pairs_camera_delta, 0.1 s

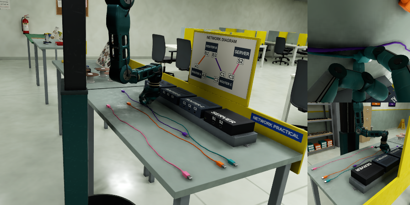R -51 1 1611, -36 55 75, -33 -83 45, 23, tips 0 29 107, 16 9 156, -11 6 155. Base. Camera 1369, 7 -95 -30

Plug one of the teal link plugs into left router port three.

position x=+0 y=+2 z=+1 rotation rx=-0.2 ry=+0.2 rz=-0.2 grip=-15 thumb thumb_x=+0 thumb_y=+0 thumb_z=+0 index index_x=-11 index_y=-6 index_z=-4 middle middle_x=+14 middle_y=-8 middle_z=-8 | base forward=+0 left=+0 turn_left=+0.0
